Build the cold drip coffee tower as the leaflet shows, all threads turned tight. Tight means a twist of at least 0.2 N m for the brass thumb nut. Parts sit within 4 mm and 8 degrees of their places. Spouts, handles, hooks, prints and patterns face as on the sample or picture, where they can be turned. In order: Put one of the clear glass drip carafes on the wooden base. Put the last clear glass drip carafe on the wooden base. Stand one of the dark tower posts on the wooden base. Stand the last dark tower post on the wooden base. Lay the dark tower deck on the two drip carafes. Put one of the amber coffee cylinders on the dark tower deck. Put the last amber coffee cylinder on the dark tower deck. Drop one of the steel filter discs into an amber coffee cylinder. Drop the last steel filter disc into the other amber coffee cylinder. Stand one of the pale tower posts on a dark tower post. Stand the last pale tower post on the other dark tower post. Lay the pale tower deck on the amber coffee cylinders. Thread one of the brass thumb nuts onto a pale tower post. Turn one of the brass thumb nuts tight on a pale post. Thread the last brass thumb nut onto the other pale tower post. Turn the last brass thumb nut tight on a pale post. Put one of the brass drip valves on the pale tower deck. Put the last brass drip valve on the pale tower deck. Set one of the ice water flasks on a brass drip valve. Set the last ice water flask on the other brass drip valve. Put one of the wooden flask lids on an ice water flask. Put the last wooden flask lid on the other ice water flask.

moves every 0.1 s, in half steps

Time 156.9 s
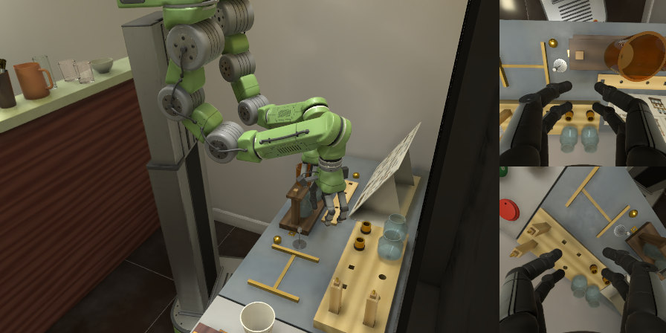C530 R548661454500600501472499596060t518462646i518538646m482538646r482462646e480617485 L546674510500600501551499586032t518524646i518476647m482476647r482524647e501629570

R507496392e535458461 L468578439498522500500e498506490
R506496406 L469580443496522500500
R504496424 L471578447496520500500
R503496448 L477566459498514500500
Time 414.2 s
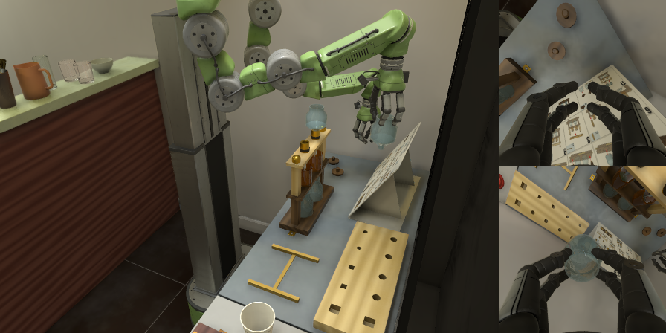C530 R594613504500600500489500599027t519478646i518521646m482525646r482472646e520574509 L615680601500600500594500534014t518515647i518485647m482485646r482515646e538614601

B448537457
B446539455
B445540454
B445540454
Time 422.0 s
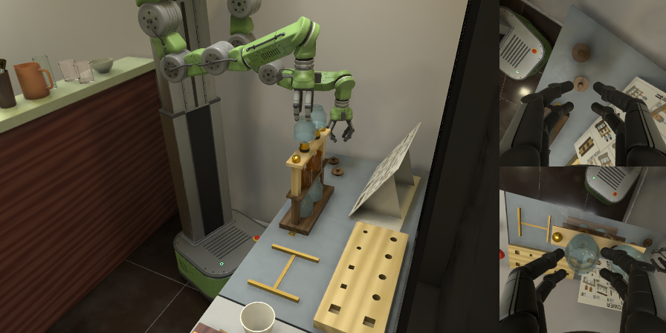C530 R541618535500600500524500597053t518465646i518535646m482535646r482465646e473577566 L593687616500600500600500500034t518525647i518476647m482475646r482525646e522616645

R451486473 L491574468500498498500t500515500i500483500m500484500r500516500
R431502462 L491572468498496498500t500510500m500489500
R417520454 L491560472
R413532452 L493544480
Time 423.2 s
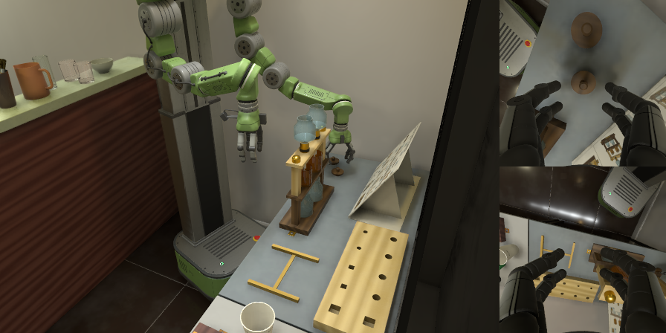C530 R497640509500600500524500597053t518465646i518535646m482535646r482465646e445593565 L591708608500600500600500502066t518541647i518459647m482460646r482540646e526619641

R421556458
R425554458
R435544464
R449534473
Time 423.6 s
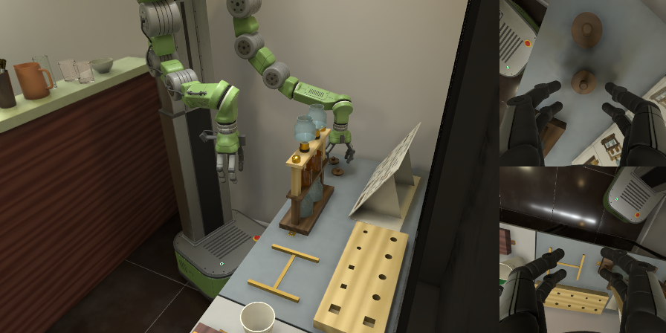C530 R479652499500600500524500597053t518465646i518535646m482535646r482465646e439599564 L591708607500600500600500502066t518541647i518459647m482460646r482540646e526619641

R464524481
R478514489
R490504496
R496500502500500500500
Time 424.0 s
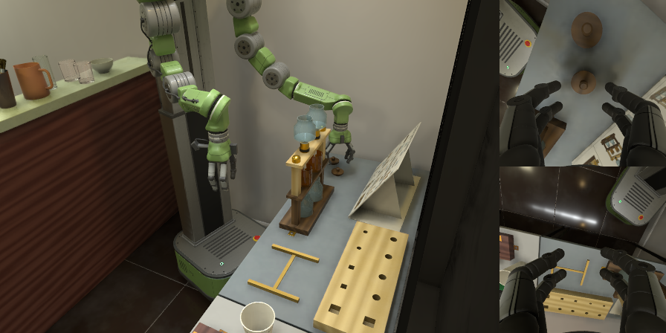C530 R474656496500600500524500597053t518465646i518535646m482535646r482465646e438600564 L591708607500600500600500502066t518541647i518459647m482460646r482540646e526619641

hold
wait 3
R500500500
hold
R500498502
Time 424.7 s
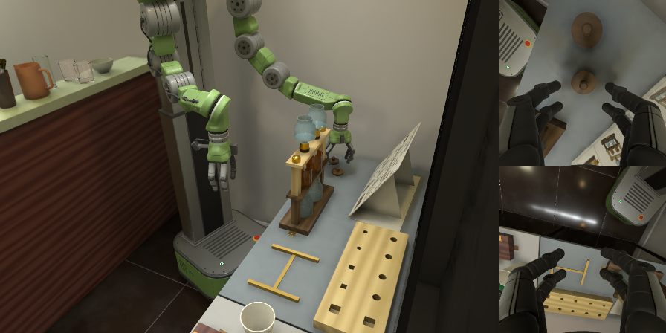C530 R474656496500600500524500597053t518465646i518535646m482535646r482465646e438600564 L591708607500600500600500502066t518541647i518459647m482460646r482540646e526619641

hold
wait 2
R498504502 L498502502
R498512500e502514498 L498512500e500512500
R498520500e502522496 L500520500e500522500
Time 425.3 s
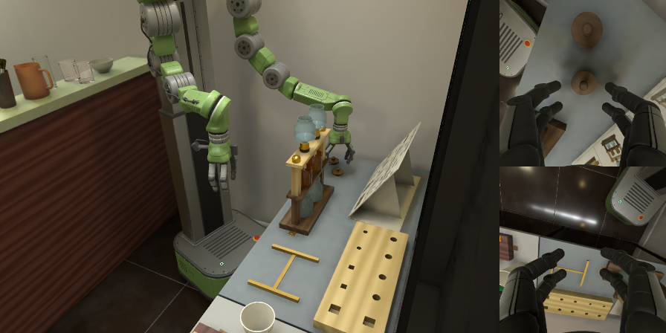C530 R474658496500600500524500597053t518465646i518535646m482535646r482465646e438601564 L591709608500600500600500502066t518541647i518459647m482460646r482540646e526620641

R498518502e502520498 L500518500e500522500
Le500508500
R500500502 L498500502
hold
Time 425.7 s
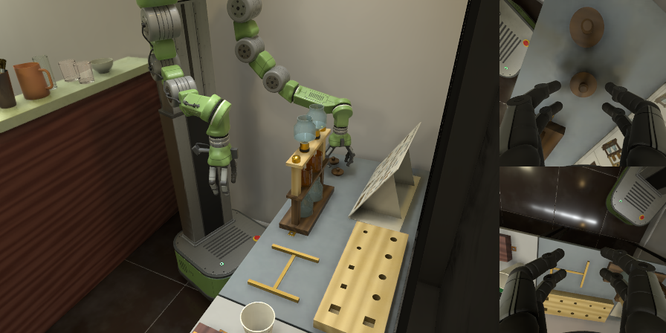C530 R474660496500600500524500597053t518465646i518535646m482535646r482465646e438604564 L591711607500600500600500502066t518541647i518459647m482460646r482540646e526622641

R498500502
hold
L500504502
L500520502
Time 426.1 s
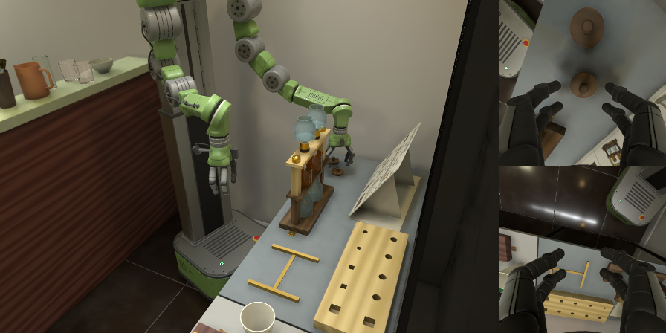C530 R474660496500600500524500597053t518465646i518535646m482535646r482465646e438604564 L591712608500600500600500502066t518541647i518459647m482460646r482540646e526622641

L500534502498500498500
L500536502
L500532502
L498528502
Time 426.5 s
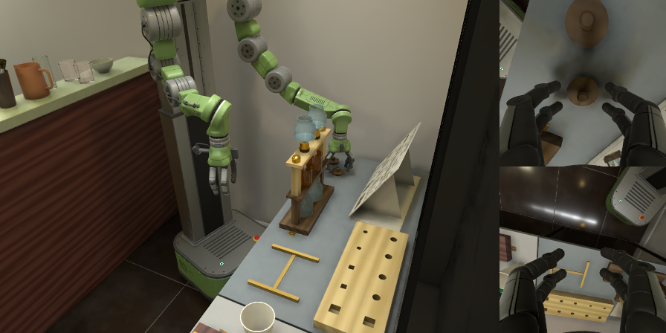C530 R474660496500600500524500597053t518465646i518535646m482535646r482465646e438604564 L591719608500600500600500502066t518541647i518459647m482460646r482540646e529623639

L498522502
hold
hold
L498498502
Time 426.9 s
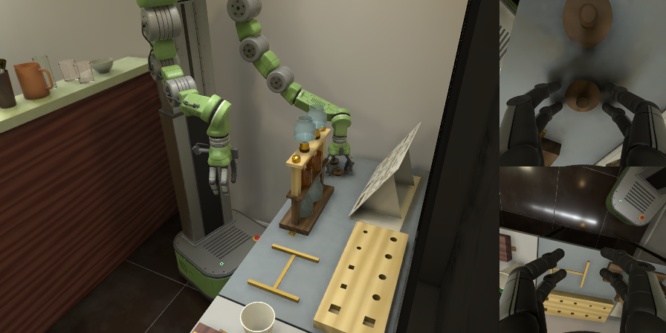C530 R474660496500600500524500597053t518465646i518535646m482535646r482465646e438604564 L591722608500600500600500502066t518541647i518459647m482460646r482540646e530623639

hold
hold
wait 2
L500500500
hold
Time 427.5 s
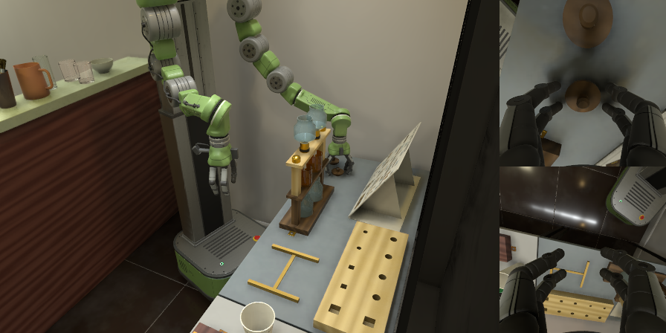C530 R474660496500600500524500597053t518465646i518535646m482535646r482465646e438604564 L591723608501600500600499502066t518541647i518459647m482460646r482540646e530623639

hold
L498498502
Lt500499500i500501500m500501500r500499500
Lt500495500i500505500m500505500r500495500
hold
Lt500495500i500505500m500505500r500495500
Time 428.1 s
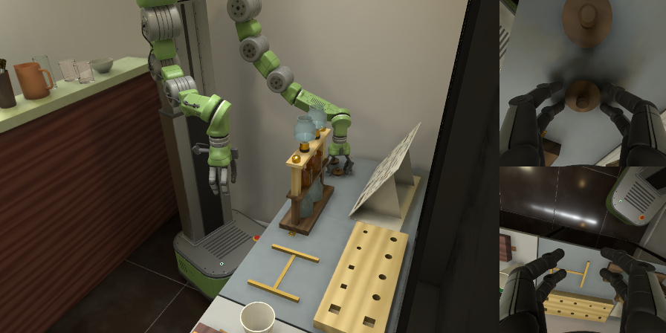C530 R474660496500600500524500597053t518465646i518535646m482535646r482465646e438604564 L591723608501600500600499502058t518537647i518463647m482463647r482536646e530623639

Lt500495500i500505500m500505500r500495500
Lt500495500i500505500m500505500r500495500
Lt500495500i500505500m500505500r500495500
Lt500495500i500506500m500505500r500495500
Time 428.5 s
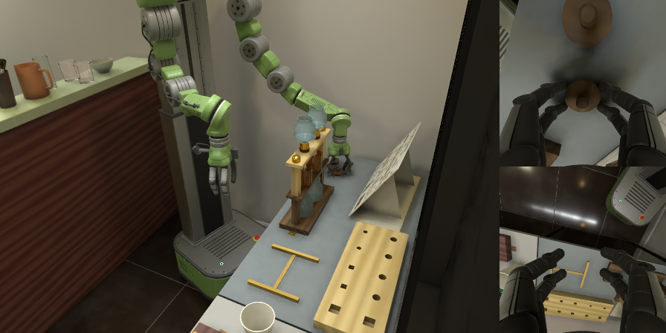C530 R474660496500600500524500597053t518465646i518535646m482535646r482465646e438604564 L591723608501600500600499502046t518531647i518468647m482469647r482531646e530623639

Lt500495500i500506500m500505500r500495500
Lt500495500i500506500m500505500r500495500
Lt500498500i500503500m500502500r500499500
Lt500494498i500509497m500508498r500492498
Lt500490497i500516495m500515496r500486496
Lt500487496i500518494m500518495r500483495
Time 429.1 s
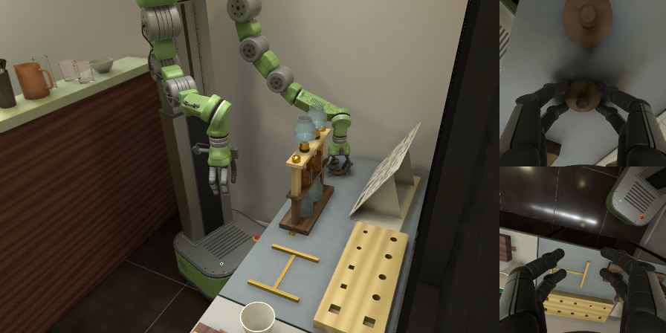C530 R474660496500600500524500597053t518465646i518535646m482535646r482465646e438604564 L591723608501600500600499502040t518528647i518472647m482471647r482528646e530623639

Li500517495
Lm500516496
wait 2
L498474502
L496446500
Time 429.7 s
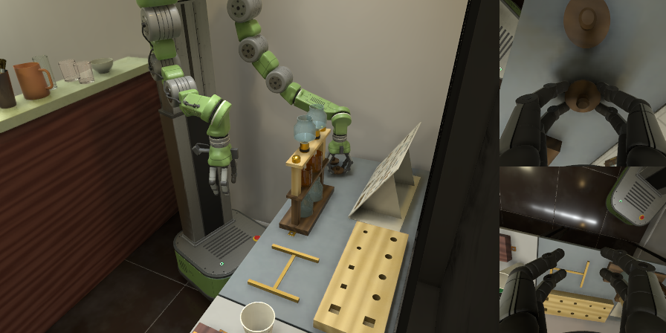C530 R474660496500600500524500597053t518465646i518535646m482535646r482465646e438604564 L591721608501600500600499502039t519527646i518473646m482472646r482528646e529623639

L490422490
L483406478
L479398471
L479398469
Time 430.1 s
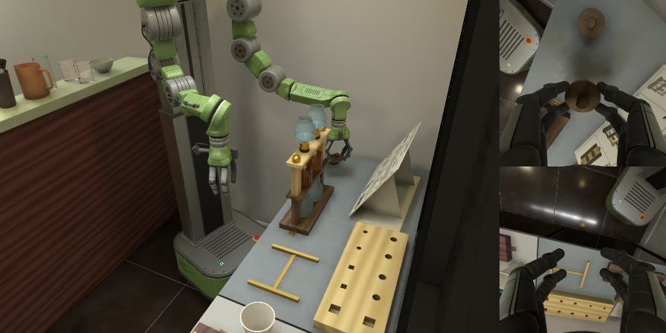C530 R474660496500600500524500597053t518465646i518535646m482535646r482465646e438604564 L588702604501600499600499502039t519527646i518473646m482472646r482528646e522622642

L479396467
L477398467
L477398469
L477396469
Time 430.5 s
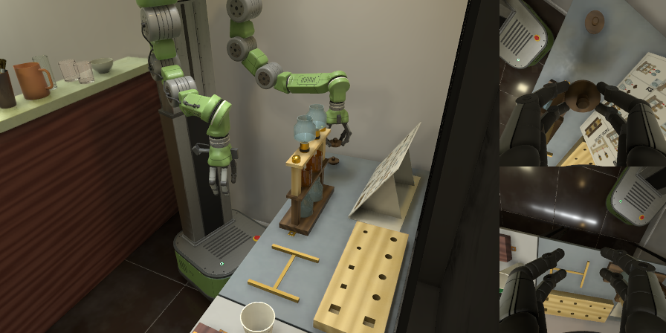C530 R474660496500600500524500597053t518465646i518535646m482535646r482465646e438604564 L583677596502600499600498502039t519527646i518473646m482472646r482528646e519618641

L477396467
L477396467
L477398467
L477398465
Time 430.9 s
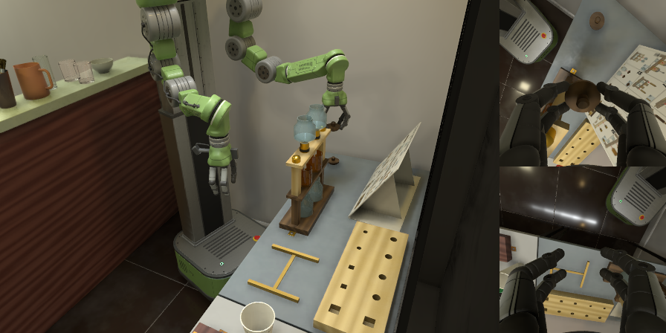C530 R474660496500600500524500597053t518465646i518535646m482535646r482465646e438604564 L579655589501600499600499502039t519527646i518473646m482472646r482528646e519611638

L475400463
L471402461
L469404459
L467404455
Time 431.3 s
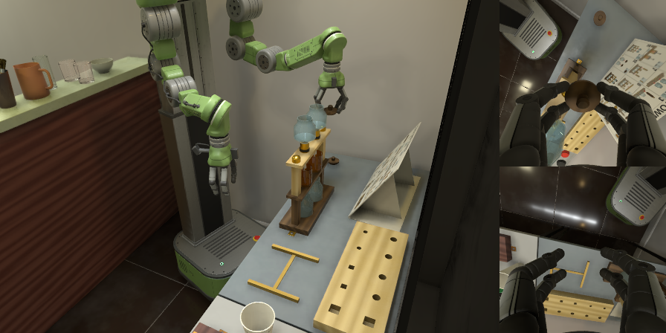C530 R474660496500600500524500597053t518465646i518535646m482535646r482465646e438604564 L572634580501600499600499502039t519527646i518473646m482472646r482528646e520599633

L465408453
L463414449
L456430437
L448448427
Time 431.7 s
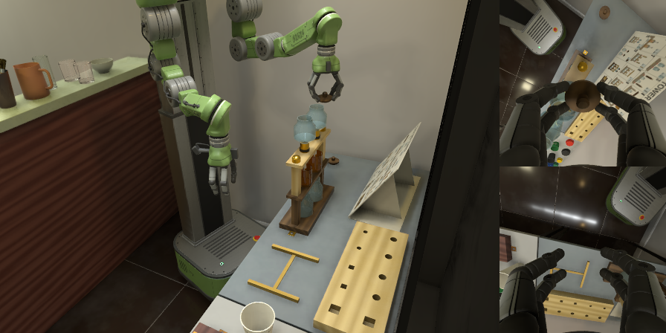C530 R474660496500600500524500597053t518465646i518535646m482535646r482465646e438604564 L564617567501600500600499502039t519527646i518473646m482473646r482528646e520585626

L442466419
L440478414
Re502502498 L440482412e493476442
Re502504498 L440484414e491472444
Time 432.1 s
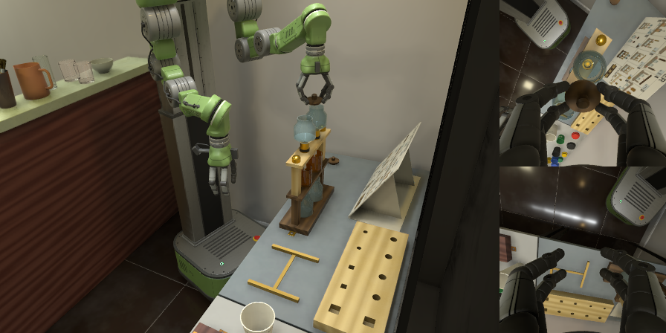C530 R474660496500600500524500597053t518465646i518535646m482535646r482465646e438604564 L551613548501600501600499502039t519527646i518473646m482473646r482528646e518578614

L446486425e489478444
L454492437e491490450
L471510459e495502470
L486524484e496512488
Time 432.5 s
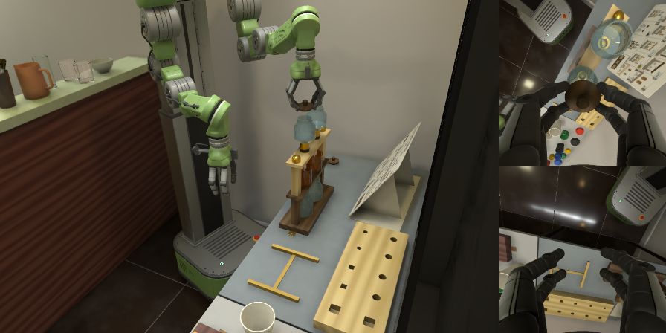C530 R474660495500600500524500597053t518465646i518535646m482535646r482465646e438605564 L543612536501600501600499502039t519527646i518473646m482473646r482528646e516574605

L496528498e500516500
L500524504e502516502
Re502492498 L500514504e502516500
hold
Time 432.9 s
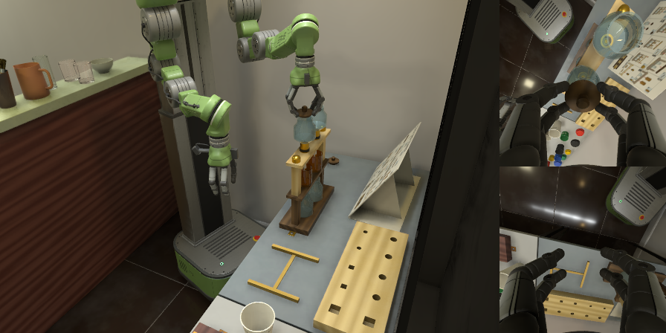C530 R474660496500600500524500597053t518465646i518535646m482535646r482465646e438604564 L542617535501600500600499502039t519527646i518473646m482473646r482528646e516577605

hold
hold
L500498504
hold
L502500504
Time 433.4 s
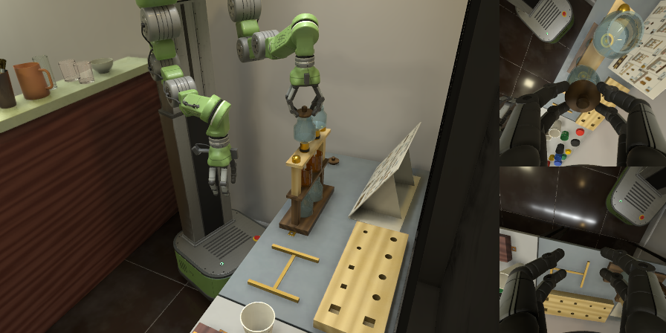C530 R474660496500600500524500597053t518465646i518535646m482535646r482465646e438604564 L542617535501600500600499502039t519527646i518473646m482473646r482528646e516578605

L502506504
L502508502
L502510502i501516496m501516496r501484496
L502508504
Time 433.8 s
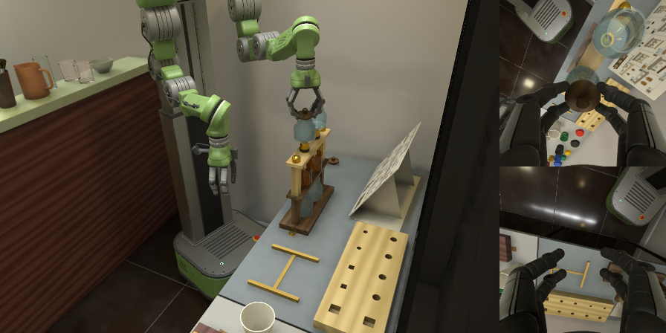C530 R474660496500600500524500597053t518465646i518535646m482535646r482465646e438604564 L543619535501600500600499502039t519527646i518473646m482472646r482527646e516579605

L500508504
L500506504
L500506504
L500506504
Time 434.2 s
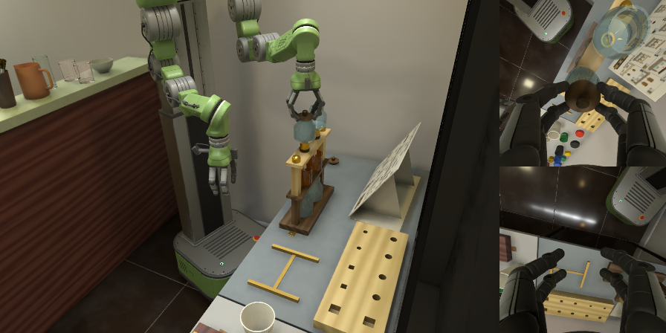C530 R474660496500600500524500597053t518465646i518535646m482535646r482465646e438604564 L543621535501600500600499502039t519527646i518472646m482472646r482527646e516580605

L500506502
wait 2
L500500504t500489497i501515496m501515496r501485496
Lt500495498i500508498m500507498r500493498
L500498504t500501500i500500501m500500501r500500501
Li500499500m500499500r500501500
Lt500501500i500499500m500499500r500501500
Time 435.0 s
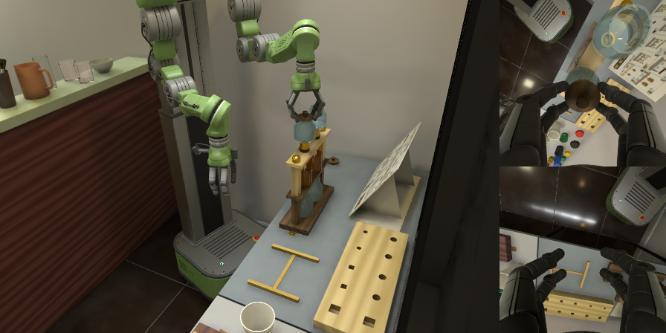C530 R474660496500600500524500597053t518465646i518535646m482535646r482465646e438604564 L543622535501600500600499502043t519529646i518470647m482470647r482529646e516581605

Lt500502500i500498500m500498500r500502500
Lt500503500i500497500m500497500r500503500
Lt500508500i500492500m500492500r500508500
Lt500506500i500494500m500494500r500506500
hold
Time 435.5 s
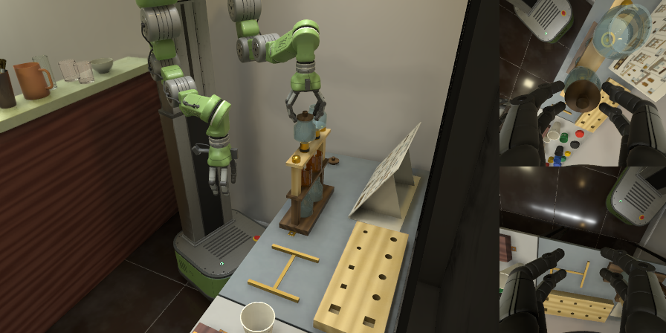C530 R474660496500600500524500597053t518465646i518535646m482535646r482465646e438604564 L543622535501600500600499502056t519536646i518464647m482464647r482536646e516581605

L500498506
Lr500501500
hold
hold
L508476510t500504500i500496500m500496500r500505500
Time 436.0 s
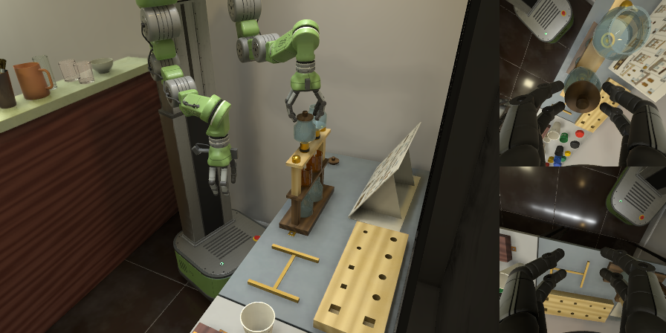C530 R474660496500600500524500597053t518465646i518535646m482535646r482465646e438604564 L543622536501600500600499502057t519537646i518464647m482464647r482536646e516581605

L520456518
L537452531i500496500
L551462543m500498500r500501500
L565480558
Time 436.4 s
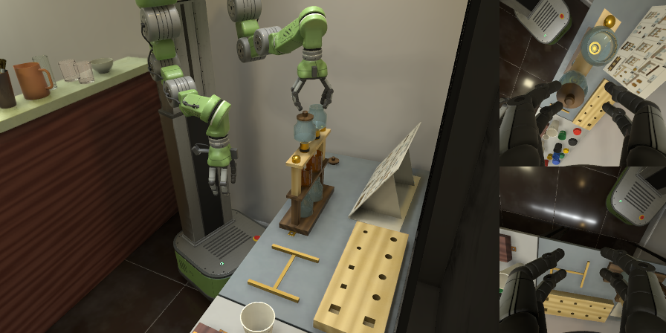C530 R474660495500600500524500597053t518465646i518535646m482535646r482465646e438604564 L550613541501600499600499502065t519540646i518460647m482460647r482541646e519575608

L574500568
L574514576
L572520580
L566526582
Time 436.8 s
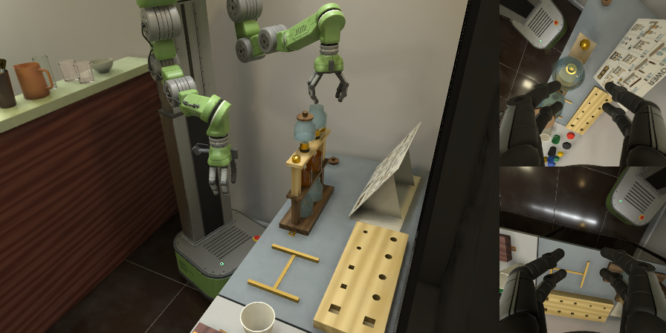C530 R474660496500600500524500597053t518465646i518535646m482535646r482465646e438604564 L566615557500600499600500502065t519540646i518459647m482459647r482541646e524576617

L560534582
L550552575
L540570567
L532582561
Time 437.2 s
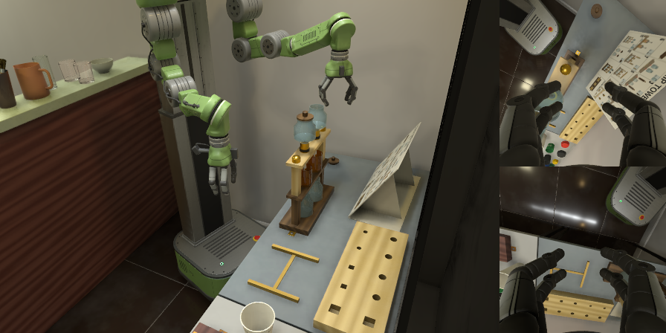C530 R474660496500600500524500597053t518465646i518535646m482535646r482465646e438604564 L578626573500600499600500502065t519540646i518459647m482459647r482541646e525584626

L529584557
L525586557
L523588559
L520588561
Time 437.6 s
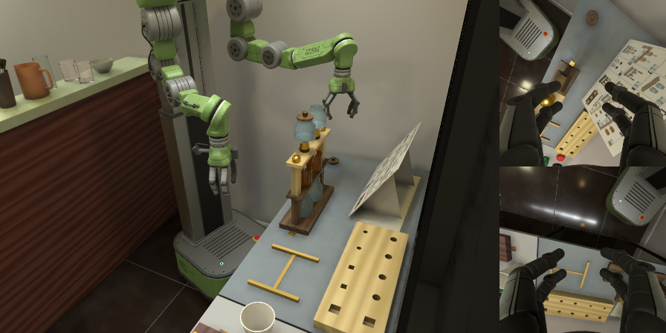C530 R474660496500600500524500597053t518465646i518535646m482535646r482465646e438604564 L584645585500600499600500502065t519540646i518459647m482459647r482541646e525596633

L518584560
L518586562
L516586562
L512584562
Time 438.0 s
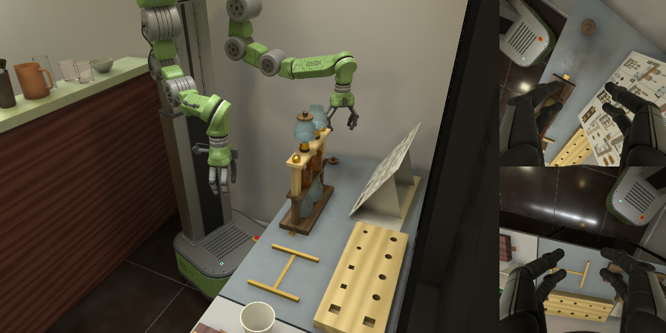C530 R474660496500600500524500597053t518465646i518535646m482535646r482465646e438604564 L588662596500600499600500502065t519540646i518459647m482459647r482541646e523605639

L510584562
L510584562
L508586564
L506584566
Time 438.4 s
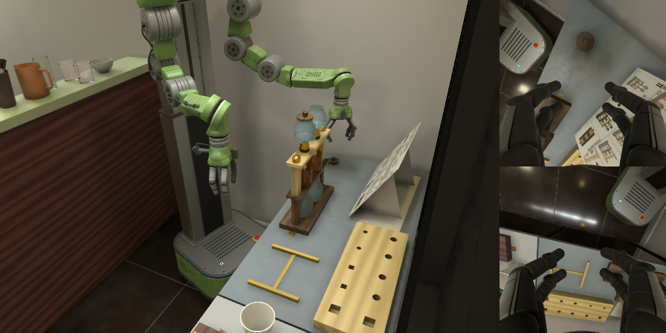C530 R474660496500600500524500597053t518465646i518535646m482535646r482465646e438604564 L591683611500600499600500502065t519540646i518459647m482459647r482541646e521613644

L504582566
L502582566
L500582566
L497572558
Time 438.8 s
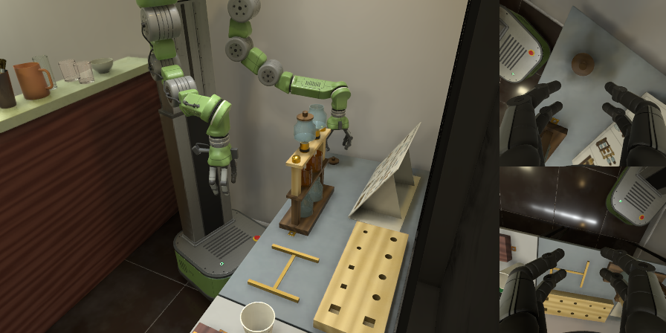C530 R474660496500600500524500597053t518465646i518535646m482535646r482465646e438604564 L592702626500600499600500502065t519540646i518459647m482459647r482541646e521618648

L497556548
L497538534
L497522520
L500508508
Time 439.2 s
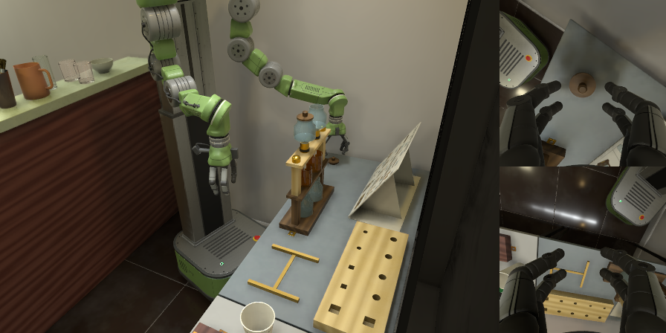C530 R474660496500600500524500597053t518465646i518535646m482535646r482465646e438604564 L591711633500600499600500502065t519540646i518459647m482459647r482541646e521620650

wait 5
L498498500
hold
hold
hold
